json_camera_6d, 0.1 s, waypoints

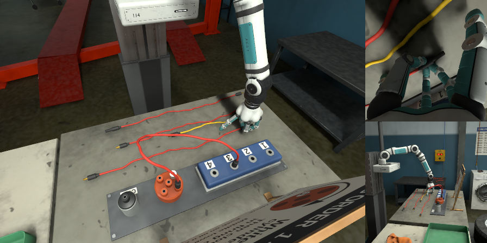R 285 25 818, 7 63 78, 38 70 -60, 9, tips 0 -12 144, 102 -33 137, 7 11 145, -7 11 145, -102 -33 138. Base. Camera 637, 2 -66 -75
{"arm": {"position": [0.285, 0.025, 0.818], "rotation": [0.923, -0.335, 0.188, 0.378, 0.704, -0.602], "gripper": 0.009, "thumb": [0.000, -0.012, 0.144], "index": [0.102, -0.033, 0.137], "middle": [0.007, 0.011, 0.145], "ring": [-0.007, 0.011, 0.145], "little": [-0.102, -0.033, 0.138]}, "base": [0.000, 0.000, 0.000]}

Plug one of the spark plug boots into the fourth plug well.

{"arm": {"position": [0.285, 0.024, 0.816], "rotation": [0.926, -0.332, 0.181, 0.371, 0.704, -0.605], "gripper": 0.000, "thumb": [0.000, 0.009, 0.130], "index": [0.096, -0.031, 0.141], "middle": [-0.004, -0.007, 0.132], "ring": [0.003, -0.006, 0.133], "little": [-0.095, -0.031, 0.142]}, "base": [0.000, 0.000, -0.001]}
